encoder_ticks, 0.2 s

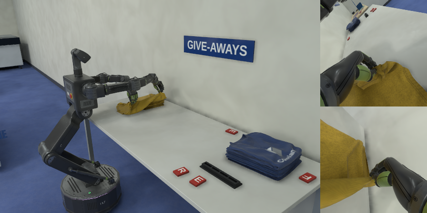R joints 93 16 -95 49 93 -41 -28, 727 -72 131, 37 -13 -92, 55 83 10, 0, tips 14 55 118, 21 55 125, 2 56 126, -12 50 121, -28 51 110. L joints 80 22 -81 97 93 -57 -17, 429 -73 95, -1 -7 -100, -4 100 -7, 0, tips 16 -48 121, 23 -60 127, 6 -56 125, -13 -49 122, -28 -51 109. Torso joints 345. Base. Camera -569 -2020 828, 52 78 -34, 83 -56 -3
3101,2225,967,2608,3103,1586,1724,0,14,55,118,21,55,125,2,56,126,-12,50,121,-28,51,110,2958,2296,1131,3149,3104,1396,1856,0,16,-48,121,23,-60,127,6,-56,125,-13,-49,122,-28,-51,109,345,0,0,2048

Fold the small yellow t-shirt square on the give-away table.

3098,2202,961,2598,3086,1590,1735,0,21,80,100,19,31,113,5,42,119,-13,50,122,-28,51,110,2930,2331,1151,3154,3139,1397,1779,0,22,-80,99,19,-30,112,5,-43,119,-13,-50,122,-27,-51,109,345,0,0,2048
